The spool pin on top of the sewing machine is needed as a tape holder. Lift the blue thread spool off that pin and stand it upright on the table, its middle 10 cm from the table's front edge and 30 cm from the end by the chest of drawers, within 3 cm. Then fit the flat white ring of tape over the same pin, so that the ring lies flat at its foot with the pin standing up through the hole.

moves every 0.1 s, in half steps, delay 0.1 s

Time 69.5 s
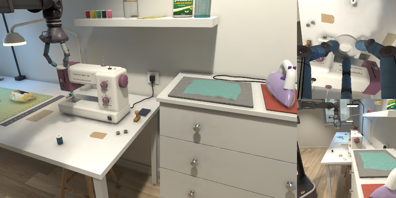C523 R406552475500600500422500563039t500472646i524513646m476514646e403491450

hold
hold
R511500520
R524500544500502500500
R541500578500504500500
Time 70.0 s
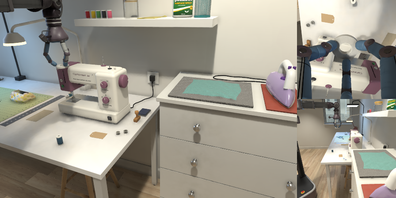C523 R406552475500600500422500563039t500472646i524513646m476514646e403491450

R553500602499506499500
R562500619499506499500
R568500625500506500500
R568500627500506500500
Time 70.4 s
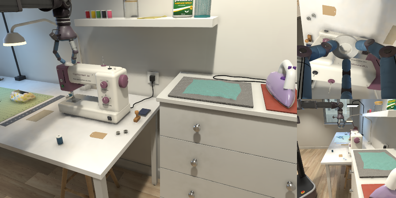C523 R413552488500600500424500564039t500472646i524513646m476514646e408491463

R569500629500506500500
R569500629500506500500
R569500629501506499500
R568500627
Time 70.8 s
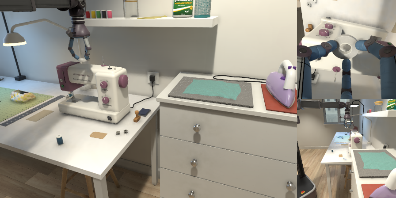C523 R423552507500600499426500567039t500472646i524513646m476514646e418491483

R565500625501504499500
R556500610500504500500
R548500593
R537500571
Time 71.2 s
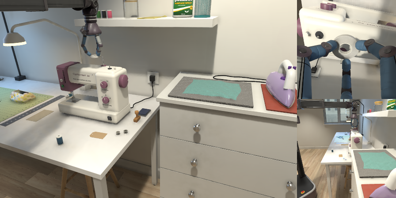C523 R432552526500600500427500568039t500472646i524513646m476514646e426491502

R527500552
R515500533
hold
R503500508
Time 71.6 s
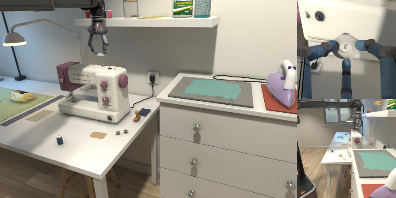C523 R437552536500600499428500569039t500472646i524513646m476514646e431491512

hold
hold
R500500500
hold
R499510499e500510500
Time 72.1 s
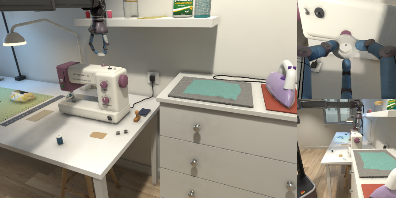C523 R437552537500600500428500569039t500472646i524513646m476514646e431491513

R500526500e500526500
R500548500e500544500
R500564500e500556500
R500572500e500562500
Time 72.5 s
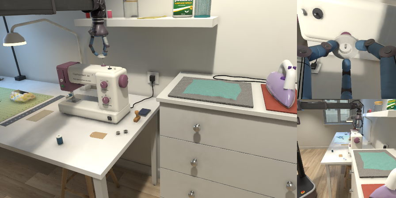C523 R437556537500600500428500569039t500472646i524513646m476514646e431493513

R501570499e500564500
R501560499e500560500
R500542500e500542500
hold
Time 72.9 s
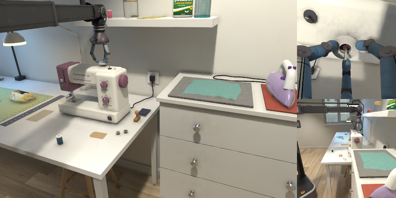C523 R437566537500600500428500569039t500472646i524513646m476514646e431503513

hold
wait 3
Rt500510496i487493494m513492494
Rt500499500i499500499m501499499
Rt500490501i509505501m492505501
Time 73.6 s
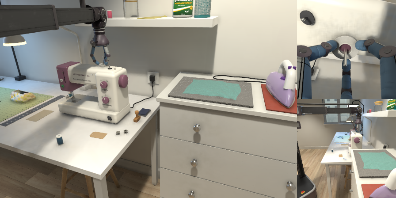C523 R437567537500600500428500569039t500472646i524513646m476513646e431506512

Rt500489501i511506501m490507501
Rt500488501i511506501m488507501
Rt500494500i505503500m494504500
Rt500499500m498501500
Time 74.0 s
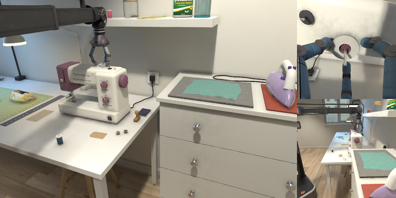C523 R437567537500600500428500569062t500460647i533519647m466519647e431506513

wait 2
R501500499507502499500t500495500i505503500m495503500
R500498497516502496500t500489500i510506500m490505500
R500496497530502493500t500486500i512507500m488507500
R499490496538500490500
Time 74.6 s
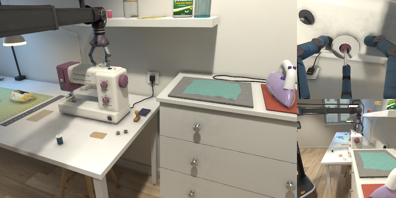C523 R438567537501600504428498570077t500453647i540523647m460523647e431506511

R499484496545500489500t500495500
R499476493550500487500
R497468489552500487500
R496460482554500486500
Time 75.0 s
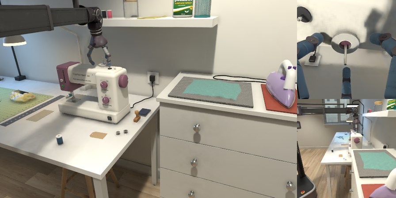C523 R437565537506596526428487568092t500446647i546527646m453527647e428506499

R492452466554500486500
R489446449554500486500
R480442421551500486500
R473440394548500489500
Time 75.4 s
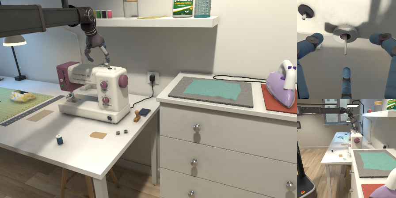C523 R437558533513585551426473562092t500446647i547527646m453527647e423506480

R468448377538500490500
R466458370530500493500
R469472381520500494500
R475482401
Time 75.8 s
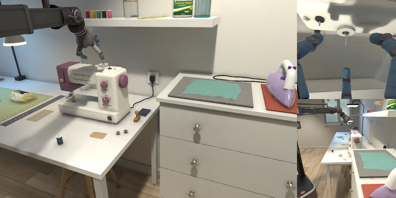C523 R432550516517572567425465556092t500446647i547527646m453527647e417506453

R483492435
R490496465
hold
R499500496
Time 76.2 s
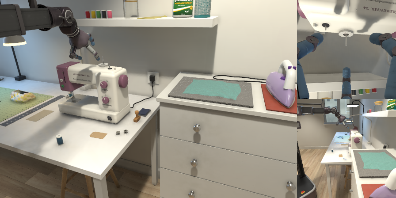C523 R430549505517569570425464555092t500446647i547527646m453527647e413506438

hold
hold
hold
hold
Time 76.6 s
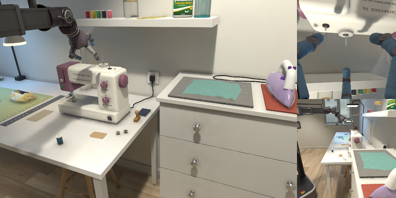C523 R430549505517570570425464555092t500446647i547527646m453527647e413506438

hold
hold
hold
hold
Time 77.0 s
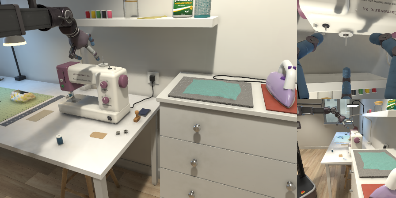C523 R430549505517570570425464555092t500446647i547527646m453527647e413506438

done
